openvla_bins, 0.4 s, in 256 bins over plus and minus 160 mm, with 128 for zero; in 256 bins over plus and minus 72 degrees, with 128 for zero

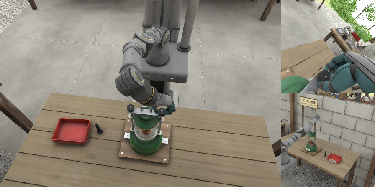R 78 65 674, 2 60 80, 100 -6 2, 19, tips 12 23 104, 19 56 105, 4 54 104. Base. Camera 868, -2 -60 -80

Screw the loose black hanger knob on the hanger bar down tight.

128 128 128 129 168 182 12 128 128 128 128 128 128 128 128 128 128 128 128
